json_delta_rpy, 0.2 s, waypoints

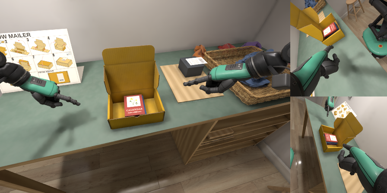R 430 -225 1016, 2 4 -100, 53 85 5, 0, tips 30 83 85, 26 139 103, 5 40 64, -10 38 59, -15 30 75. L 441 368 939, -7 22 -97, -30 93 23, 0, tips 30 -83 86, 26 -143 97, 5 -40 64, -10 -38 58, -13 -30 80. Base. Head 0 41. Camera 119 0 1339, 69 0 -72, 0 -100 0

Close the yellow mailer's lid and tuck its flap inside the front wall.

{"right": {"position": {"x": 15.5, "y": 38.1, "z": 25.6}, "rotation": {"roll": 2.7, "pitch": -2.0, "yaw": -1.1}, "thumb": {"thumb_x": 0.0, "thumb_y": 0.4, "thumb_z": -0.4}, "index": {"index_x": 0.3, "index_y": 2.9, "index_z": -3.9}, "middle": {"middle_x": 0.0, "middle_y": 0.0, "middle_z": -0.1}, "ring": {"ring_x": 0.3, "ring_y": -1.2, "ring_z": 0.1}, "little": {"little_x": 4.0, "little_y": 0.8, "little_z": -2.4}}, "left": {"position": {"x": 45.7, "y": -8.1, "z": -11.5}, "rotation": {"roll": 1.0, "pitch": 0.4, "yaw": -1.5}, "thumb": {"thumb_x": 0.6, "thumb_y": -0.5, "thumb_z": 0.8}, "index": {"index_x": -0.2, "index_y": -0.3, "index_z": 0.1}, "middle": {"middle_x": 0.0, "middle_y": 0.0, "middle_z": -0.1}, "ring": {"ring_x": 0.0, "ring_y": 0.5, "ring_z": 1.0}, "little": {"little_x": 2.3, "little_y": -0.4, "little_z": -2.1}}, "base": {"forward": 0.0, "left": 0.2, "turn_left": 0.0}}
